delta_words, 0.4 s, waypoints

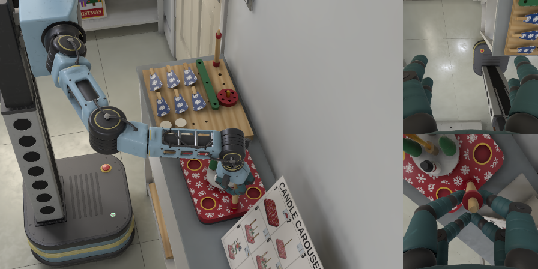R 139 1319 947, 11 98 16, 88 -2 -48, 12, tips 19 -12 130, 19 16 131, -19 6 130, -19 -5 130. L -112 1155 1722, 0 100 0, 23 0 -97, 112, tips 19 66 131, 19 -66 131, -19 -66 131, -19 66 131. Base. Camera 1475, 3 76 65, 100 -4 0

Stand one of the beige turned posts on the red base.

R down 6 near 1 close 2t500499500i500501500m500501500r500499500 L right 0 tipaway 0 B500500500
